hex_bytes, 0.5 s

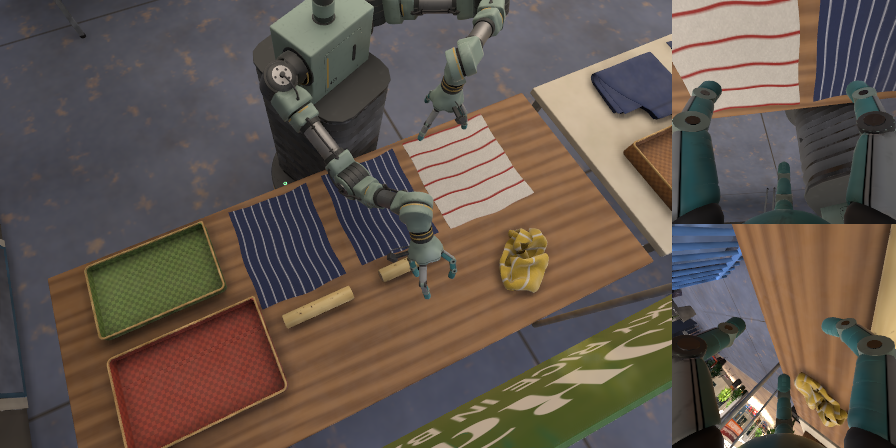R 271 1057 256, 29 77 -57, 38 45 80, 95, tips 0 -56 146, 48 28 147, -48 28 147. L 318 985 739, 0 100 0, -68 0 -73, 142, tips 0 82 147, 71 -41 147, -71 -41 147. Base. Camera 1203, 0 93 37, 100 -1 0

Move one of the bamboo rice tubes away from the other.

7798F27B583E8583F5533800800800800800800800800800800800800800800800000800800800800800800800800800800800800
